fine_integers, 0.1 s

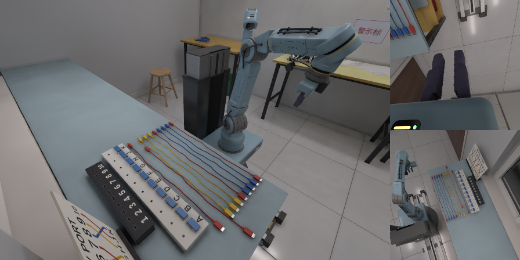R 358 -123 266, -18 0 -98, 0 100 0, 15. Base. Camera 478 -782 555, -55 58 -60, 72 70 2
35818,-12318,26602,-15,-29650,-48,1542,0,0,0

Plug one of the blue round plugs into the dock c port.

31560,-14889,25063,32,-28849,77,1542,-5,1,0
